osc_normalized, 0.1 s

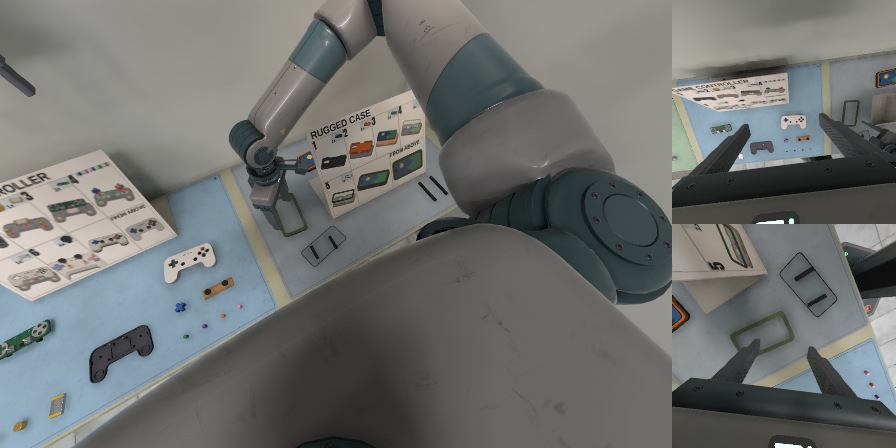R 475 -70 122, 0 0 -100, -77 64 0, 88. L 697 284 468, 0 0 -100, 0 -100 0, 128. Base. Head -32 63. Camera 111 -32 698, 38 -24 -89, -52 -85 0

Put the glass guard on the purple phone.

[-0.053, -0.023, -0.012, 0.000, -0.003, 0.106, -0.37, 0.000, 0.000, 0.000, 0.000, 0.000, 0.000, -1.00, 0.000, 0.000, 0.000, 0.000, 0.000]
